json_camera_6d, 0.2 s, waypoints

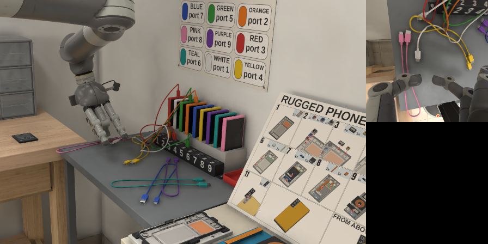R -256 45 1313, 22 94 25, 49 12 -86, 21, tips 0 -23 158, 30 123 158, 0 21 160, -30 124 157. Base. Camera 473, 4 -96 -29
{"arm": {"position": [-0.256, 0.045, 1.313], "rotation": [0.842, -0.317, 0.436, 0.491, 0.117, -0.863], "gripper": 0.021, "thumb": [0.000, -0.023, 0.158], "index": [0.030, 0.123, 0.158], "middle": [0.000, 0.021, 0.160], "ring": [-0.030, 0.124, 0.157]}, "base": [0.000, 0.000, 0.000]}

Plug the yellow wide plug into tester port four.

{"arm": {"position": [-0.254, 0.035, 1.307], "rotation": [0.756, -0.354, 0.551, 0.591, 0.005, -0.807], "gripper": 0.021, "thumb": [0.000, -0.024, 0.158], "index": [0.030, 0.125, 0.157], "middle": [0.000, 0.021, 0.160], "ring": [-0.030, 0.124, 0.157]}, "base": [0.000, 0.000, 0.000]}
